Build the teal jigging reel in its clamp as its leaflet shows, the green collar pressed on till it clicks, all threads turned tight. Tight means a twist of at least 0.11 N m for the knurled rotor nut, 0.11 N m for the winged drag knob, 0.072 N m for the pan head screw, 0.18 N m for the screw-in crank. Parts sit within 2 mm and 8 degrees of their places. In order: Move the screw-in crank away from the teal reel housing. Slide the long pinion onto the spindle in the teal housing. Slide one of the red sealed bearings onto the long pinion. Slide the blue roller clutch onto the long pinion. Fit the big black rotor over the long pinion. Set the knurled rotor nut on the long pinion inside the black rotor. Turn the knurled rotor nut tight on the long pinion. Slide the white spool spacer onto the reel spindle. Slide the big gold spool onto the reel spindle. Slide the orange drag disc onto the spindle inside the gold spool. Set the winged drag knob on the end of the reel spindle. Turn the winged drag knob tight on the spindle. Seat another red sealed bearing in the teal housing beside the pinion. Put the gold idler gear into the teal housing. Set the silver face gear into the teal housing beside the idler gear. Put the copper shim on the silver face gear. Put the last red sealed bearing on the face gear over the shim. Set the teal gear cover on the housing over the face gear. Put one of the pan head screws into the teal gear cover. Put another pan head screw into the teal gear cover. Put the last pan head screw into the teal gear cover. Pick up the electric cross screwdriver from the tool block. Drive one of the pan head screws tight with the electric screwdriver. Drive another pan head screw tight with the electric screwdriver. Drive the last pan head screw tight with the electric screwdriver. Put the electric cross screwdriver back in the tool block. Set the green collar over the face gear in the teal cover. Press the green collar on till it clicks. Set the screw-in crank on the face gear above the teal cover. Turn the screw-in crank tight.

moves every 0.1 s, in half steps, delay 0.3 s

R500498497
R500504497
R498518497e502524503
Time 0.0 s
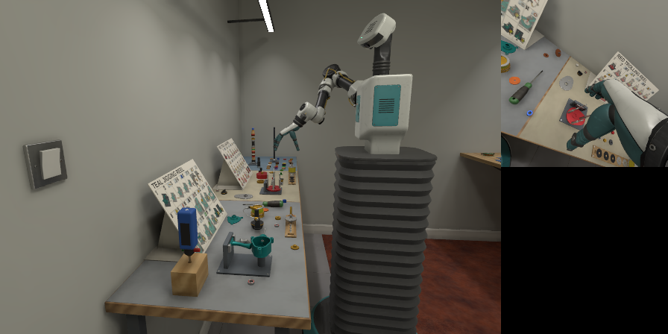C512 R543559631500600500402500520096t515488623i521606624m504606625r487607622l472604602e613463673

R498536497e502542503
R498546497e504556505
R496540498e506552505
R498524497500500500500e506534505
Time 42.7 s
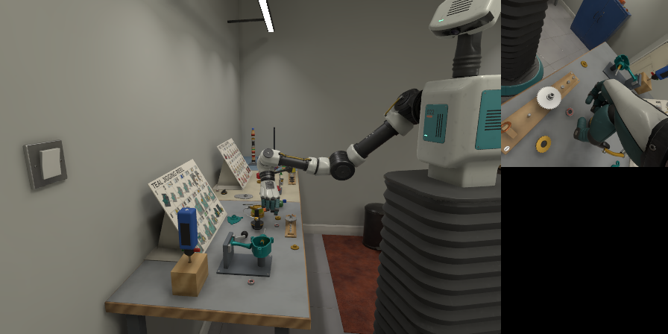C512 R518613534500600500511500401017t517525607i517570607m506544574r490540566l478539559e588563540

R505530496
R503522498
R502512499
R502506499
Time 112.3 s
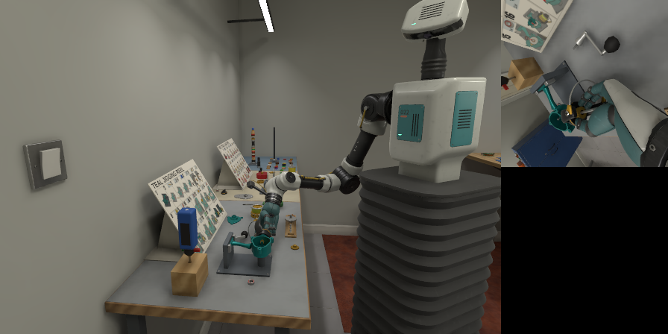C512 R505608480495512401444582513021t516529624i524565625m506565625r490540565l478539558e601582548

R496500498494502469500t500517495i498492498m499491496r500500497
R496502498487502414500t500515495i499492497l501501497
R496504498484500384500t500514496i499493498m500491497r500500497
R497504500483500377500t501516495i499493498m500490497l500500498
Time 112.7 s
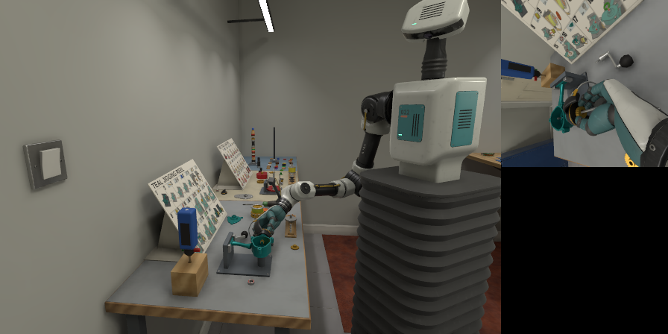C512 R505608480491513401424562516018t516531624i524564625m506565625r490541564l479540558e607583547

R500504500483498377500t501514496i499494499m500492497r500500497l500500498
R502504499483498379500t501517495m500492497r499500497l500500498
R504504499484498384500t501518494i499494498m500491497l500501498
R504502499486498390500m500492497r500501497l500501498
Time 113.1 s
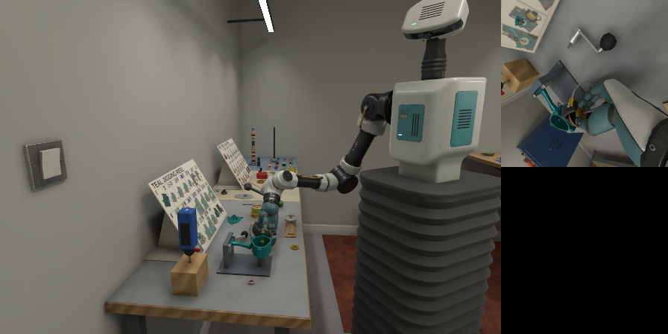C512 R504608480498505400492600506018t515530624i524562625m506564625r491540561l479540555e587579548

R506500498489498417500l500501498
R506498498493498458500
R506496498t500513496i499497499m500494497r500501499l500501499
Rt500515496m500493497
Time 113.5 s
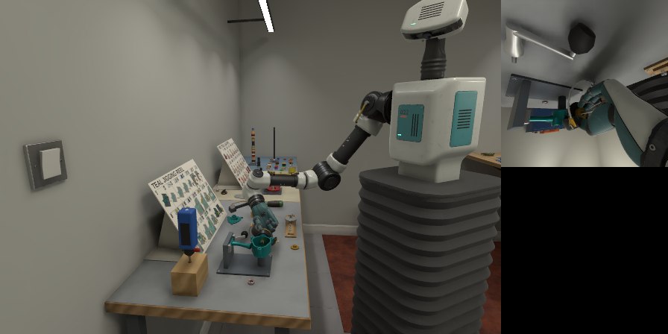C512 R504609480499496400560580496018t515530624i524562625m506564625r490541557l478541552e570573541

Rt500517495i499495499r499501499
Rt500512497i499496499m499494498
Rt500503499i500499499m500498499r500500501
R503496498502500509500t500499500i500501500m500501500r501499500
R503494498507500542500t500497500i500503500m500504500
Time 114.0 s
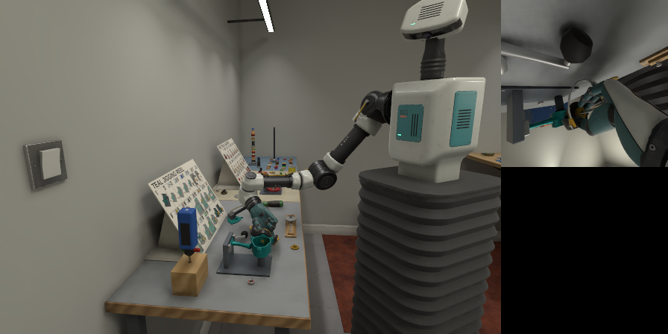C512 R504608480499494400565576495018t516530624i524562625m507564625r490542556l478542551e568572540

R502494499513500579500i500503500m500503500
R502492499516500606500
R503492498518500618500t500499500
R503490498517500621500m500499500
